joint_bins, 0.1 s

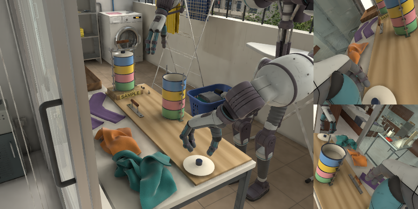R joints 100 62 -100 111 72 -47 26, 669 -238 284, 0 1 -100, 87 50 1, 119, tips 21 -14 152, 34 130 153, 9 130 154. L joints 73 36 -68 41 107 -62 -70, 853 369 93, 0 0 -100, -50 87 0, 44, tips 21 -26 153, 33 -90 155, 9 -90 154. Torso joints 562. Base. Camera 1352 904 621, -46 -77 -45, -86 51 1

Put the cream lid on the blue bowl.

128 128 128 128 128 128 128 255 128 128 128 128 128 128 128 128 128 127 127 128 127 128 128 127 94 128 128 128 128 128 128 128 128 128 128 128 128 128
